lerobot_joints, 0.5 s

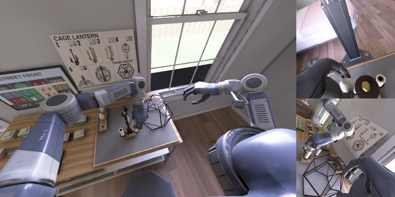R joints 97 57 -60 105 107 -87 -47, 383 -334 313, 22 27 -94, 60 72 35, 36, tips 15 21 124, 23 72 125, 6 72 125, -10 40 66, -21 39 59. L joints -6 83 -94 57 110 -102 -100, 406 -29 181, 12 27 -96, 97 16 17, 27, tips 16 -26 124, 24 -67 126, 6 -68 125, -11 -43 56, -22 -42 51. Torso joints 646. Base. Camera 110 -24 706, 65 -19 -74, -28 -96 0
{"right_j1.pos": 96.7, "right_j2.pos": 57.4, "right_j3.pos": -59.5, "right_j4.pos": 105.0, "right_j5.pos": 107.5, "right_j6.pos": -87.1, "right_j7.pos": -46.8, "right_grip.pos": 37, "right_thumb_x.pos": 15.5, "right_thumb_y.pos": 21.5, "right_thumb_z.pos": 124.1, "right_index_x.pos": 23.5, "right_index_y.pos": 72.3, "right_index_z.pos": 125.4, "right_middle_x.pos": 6.5, "right_middle_y.pos": 72.0, "right_middle_z.pos": 125.0, "right_ring_x.pos": -10.1, "right_ring_y.pos": 40.1, "right_ring_z.pos": 66.2, "right_little_x.pos": -21.1, "right_little_y.pos": 39.5, "right_little_z.pos": 59.4, "left_j1.pos": -6.1, "left_j2.pos": 83.4, "left_j3.pos": -94.4, "left_j4.pos": 57.3, "left_j5.pos": 109.9, "left_j6.pos": -101.7, "left_j7.pos": -100.0, "left_grip.pos": 28, "left_thumb_x.pos": 15.9, "left_thumb_y.pos": -26.1, "left_thumb_z.pos": 124.3, "left_index_x.pos": 24.0, "left_index_y.pos": -67.1, "left_index_z.pos": 125.6, "left_middle_x.pos": 6.3, "left_middle_y.pos": -68.2, "left_middle_z.pos": 124.9, "left_ring_x.pos": -10.5, "left_ring_y.pos": -42.6, "left_ring_z.pos": 55.8, "left_little_x.pos": -22.0, "left_little_y.pos": -41.6, "left_little_z.pos": 50.6, "t1.pos": 646.0, "forward.pos": 0.0, "left.pos": 0.0, "turn_left.pos": 0.0}

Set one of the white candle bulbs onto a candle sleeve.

{"right_j1.pos": 96.5, "right_j2.pos": 57.6, "right_j3.pos": -59.4, "right_j4.pos": 105.1, "right_j5.pos": 107.5, "right_j6.pos": -87.0, "right_j7.pos": -46.4, "right_grip.pos": 37, "right_thumb_x.pos": 15.6, "right_thumb_y.pos": 21.1, "right_thumb_z.pos": 124.1, "right_index_x.pos": 23.5, "right_index_y.pos": 72.3, "right_index_z.pos": 125.4, "right_middle_x.pos": 6.4, "right_middle_y.pos": 71.9, "right_middle_z.pos": 124.9, "right_ring_x.pos": -10.2, "right_ring_y.pos": 40.0, "right_ring_z.pos": 66.2, "right_little_x.pos": -21.5, "right_little_y.pos": 39.7, "right_little_z.pos": 58.9, "left_j1.pos": -12.5, "left_j2.pos": 90.2, "left_j3.pos": -105.8, "left_j4.pos": 70.0, "left_j5.pos": 99.4, "left_j6.pos": -104.7, "left_j7.pos": -144.2, "left_grip.pos": 12, "left_thumb_x.pos": 17.8, "left_thumb_y.pos": -50.5, "left_thumb_z.pos": 116.5, "left_index_x.pos": 22.0, "left_index_y.pos": -53.3, "left_index_z.pos": 121.6, "left_middle_x.pos": 6.1, "left_middle_y.pos": -58.3, "left_middle_z.pos": 121.9, "left_ring_x.pos": -10.7, "left_ring_y.pos": -42.8, "left_ring_z.pos": 55.6, "left_little_x.pos": -21.6, "left_little_y.pos": -41.6, "left_little_z.pos": 50.5, "t1.pos": 644.7, "forward.pos": 0.0, "left.pos": 0.0, "turn_left.pos": 0.0}
